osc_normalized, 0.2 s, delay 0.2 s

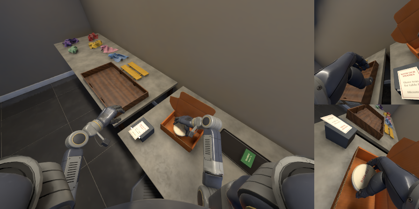R 410 -157 883, -7 7 -100, 79 62 -1, 94, tips 16 -5 125, 21 103 125, 4 105 125, -13 99 122, -28 100 104. L 437 213 1003, 51 -24 -83, -74 37 -56, 30, tips 15 -24 125, 21 -69 125, 4 -69 125, -13 -70 122, -28 -72 109. Base. Head 0 52. Camera 108 1 1525, 62 0 -78, 0 -100 0

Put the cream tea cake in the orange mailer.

[0.008, -0.010, -0.111, 0.000, 0.000, 0.000, -0.65, 0.000, 0.000, 0.000, 0.000, 0.000, 0.000, 0.000, 0.000, 0.000, 0.000, 0.000, 0.000, 0.000, 0.000, 0.000, 0.000, 0.000, 0.000, 0.000, 0.000, 0.000, 0.36, 0.000, 0.000, 0.000, 0.000, 0.000, 0.000, 0.000, 0.000, 0.000, 0.000, 0.000, 0.000, 0.000, 0.000, 0.000, 0.000, 0.000, 0.000, 0.000, 0.000]
